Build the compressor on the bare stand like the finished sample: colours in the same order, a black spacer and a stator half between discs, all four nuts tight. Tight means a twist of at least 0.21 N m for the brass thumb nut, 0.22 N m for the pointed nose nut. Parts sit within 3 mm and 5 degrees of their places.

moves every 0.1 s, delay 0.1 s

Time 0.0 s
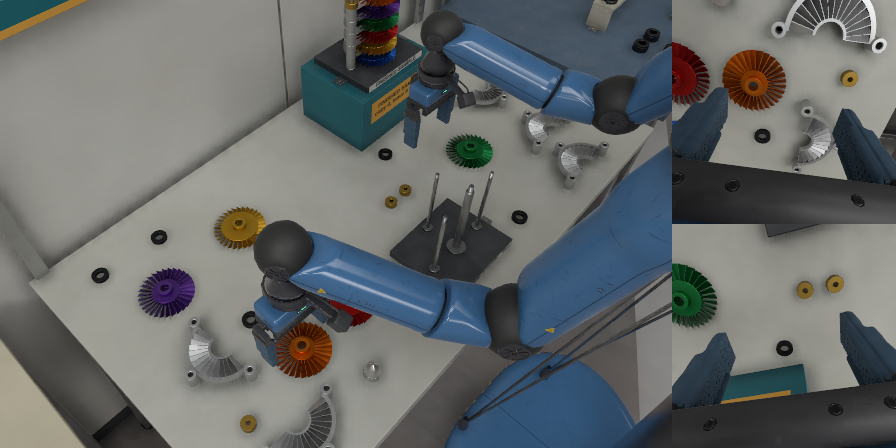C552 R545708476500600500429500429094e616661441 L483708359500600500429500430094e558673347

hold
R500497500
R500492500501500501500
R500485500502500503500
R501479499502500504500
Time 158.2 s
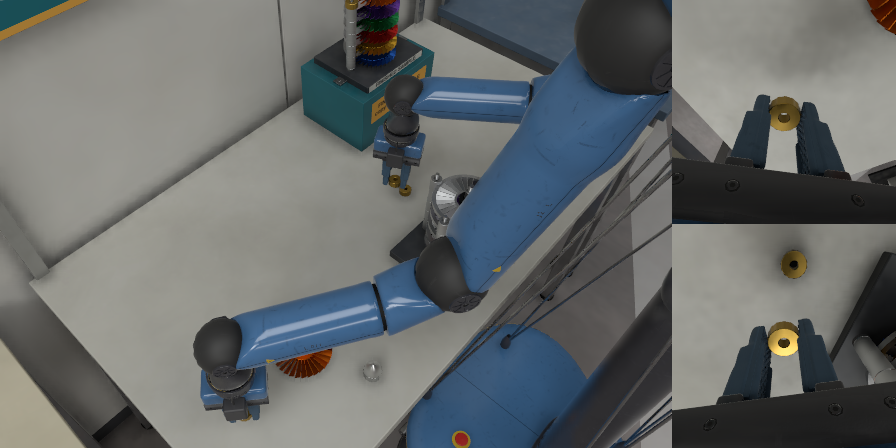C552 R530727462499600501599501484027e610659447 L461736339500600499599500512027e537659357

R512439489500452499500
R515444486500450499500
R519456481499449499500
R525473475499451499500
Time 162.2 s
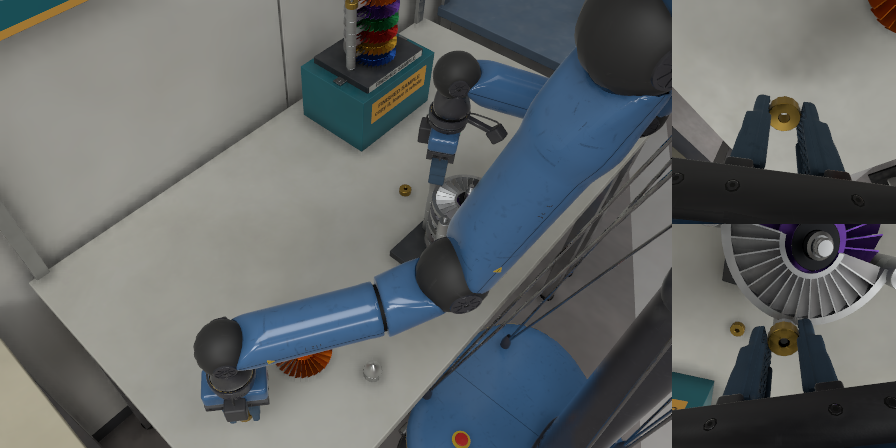C552 R547705443500600500453500412026e625663442 L461736339500600499599500512027e537659357

R500501500500558500500
R500501500500558500500
R500501500500558500500
R500501500500558500500
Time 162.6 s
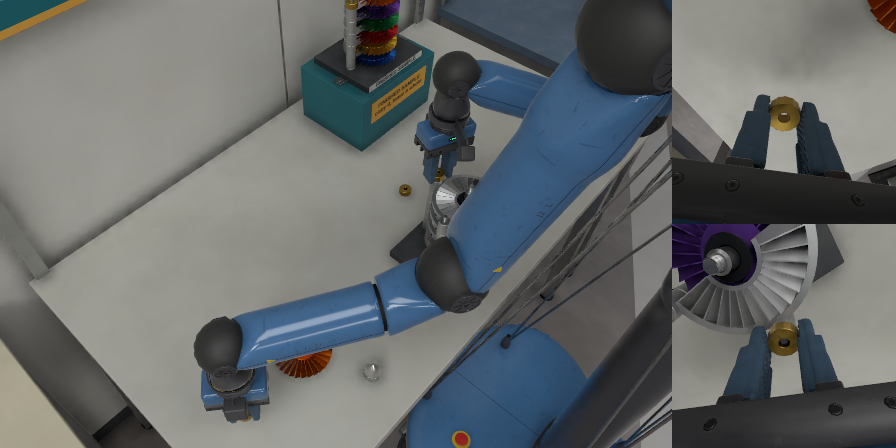C552 R547705443500600500402500481026e625663442 L461736339500600499599500512027e537659357

R500501500500558500500
R500501500500558500500
R500501500500558500500
R500501500500558500500
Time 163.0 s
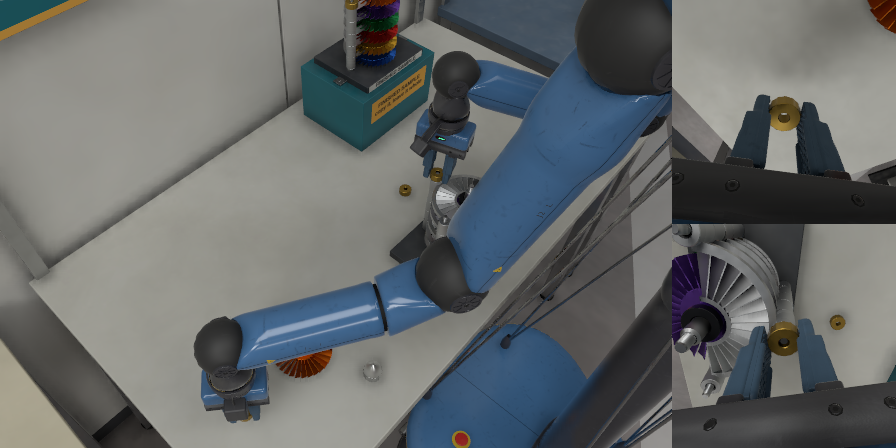C552 R547705443500600500423500564026e625663442 L461736339500600499599500512027e537659357

R500501500500555500514
R500501499500535500511
R500501499500510500500
R500501500500480500500
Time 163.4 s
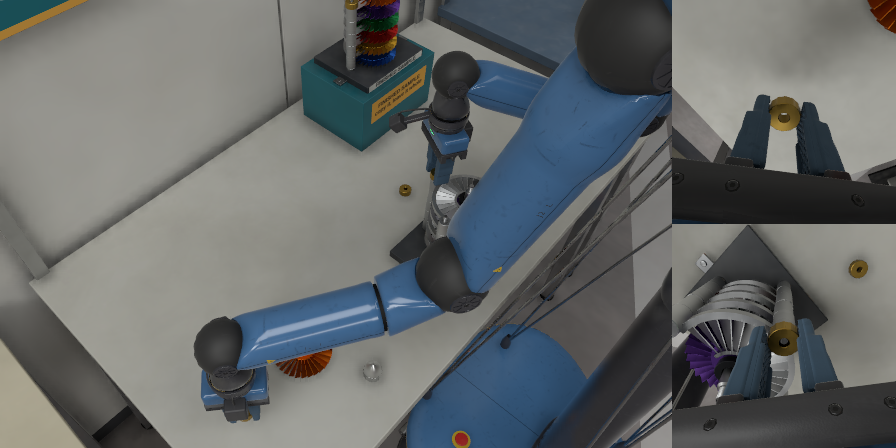C552 R547705443500600500476500597026e625663442 L461736339500600499599500512027e537659357

R500501500500455500500
R500500500500444500500
R500500500500441500500
R500499500500442500500
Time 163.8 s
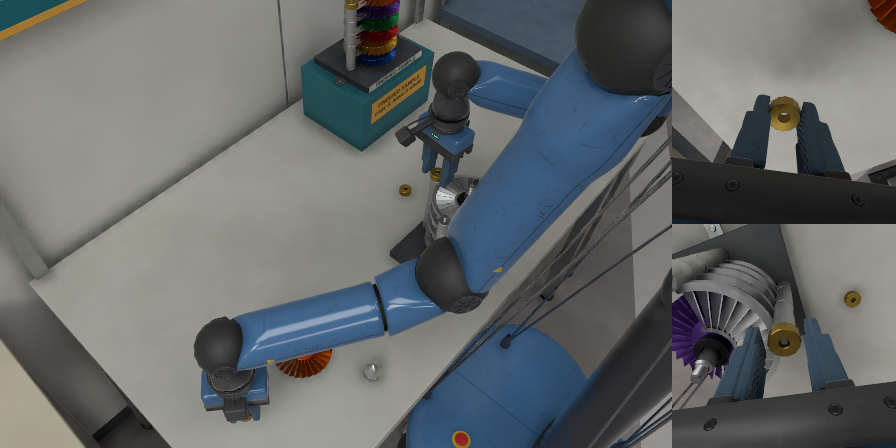C552 R547705443500600500421500561037e625663442 L461736339500600499599500512027e537659357

R500499500500442500500
R501499500500443500500
R501499500500443500500
R500499500500442500500
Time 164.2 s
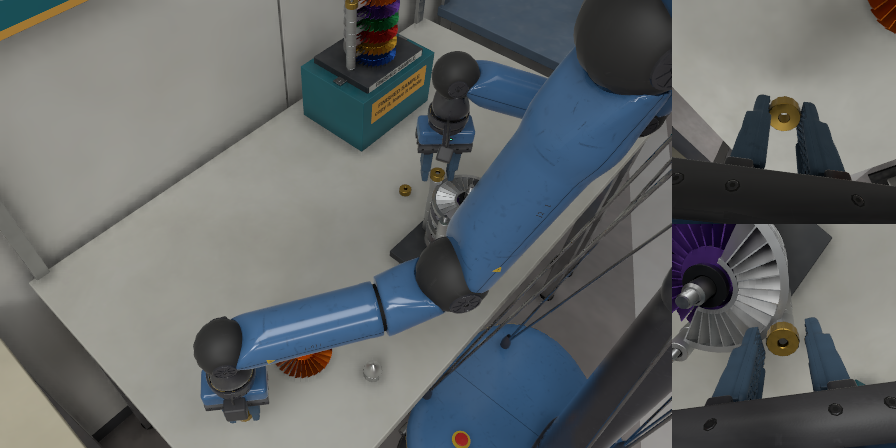C552 R547705443500600500403500476037e625663442 L461736339500600499599500512027e537659357

R500500500500442500500
R500500501500443500500
R500500501500443500500
R500500500500442500500
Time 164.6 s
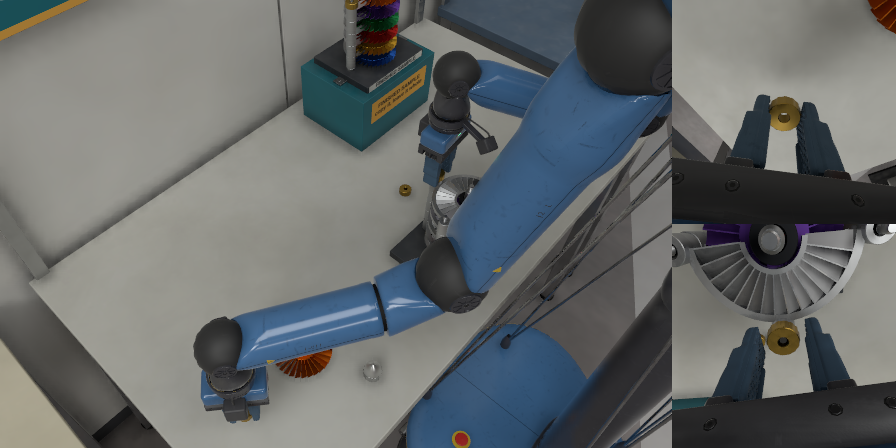C552 R547705443500600500458500409037e625663442 L461736339500600499599500512027e537659357

R500500500500442500500
R500500500501443500500
R501500500501443500500
R501499499500442500500
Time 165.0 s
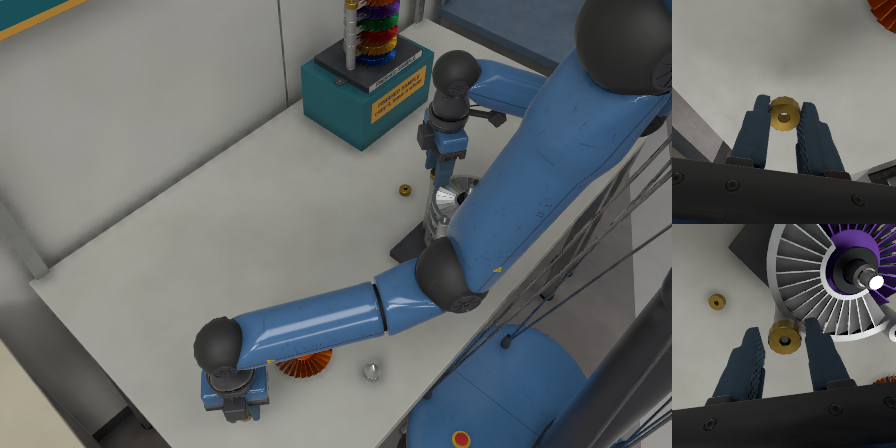C552 R547705443500600500544500410037e625663442 L461736339500600499599500512027e537659357

R500499500500442500500
R500500500500443500500
R500500500500443500500
R500500500500442500500
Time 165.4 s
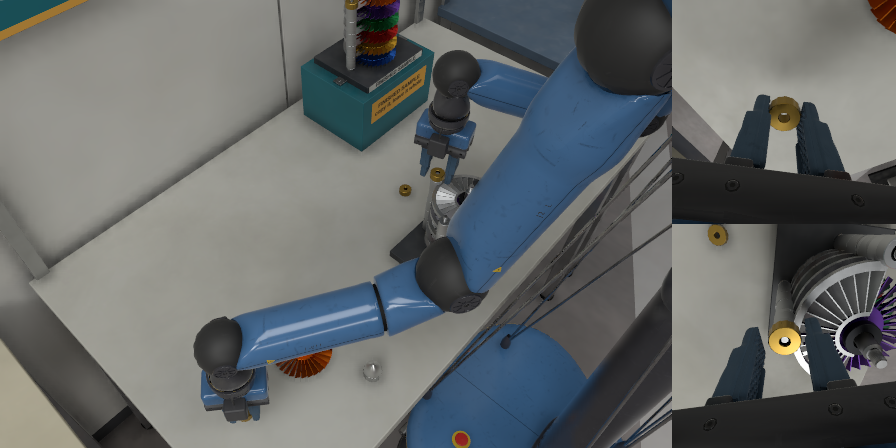C552 R547705443500600499597500478037e625663442 L461736339500600499599500512027e537659357

R500500500501442500500
R501500500501442500500
R501499500500447500462
R500499500500466500500
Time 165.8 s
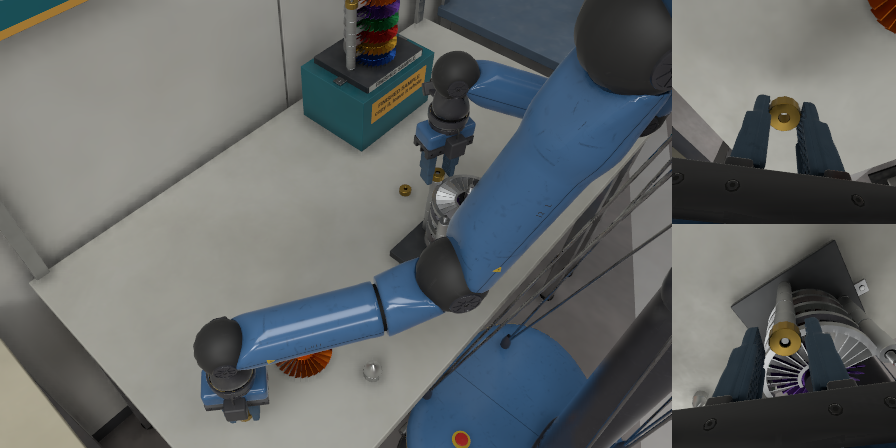C552 R547705443500600500579500562037e625663442 L461736339500600499599500512027e537659357

R500500500500490500500
R500500500500521500500
R500500500500546500500
R500500500500556500500
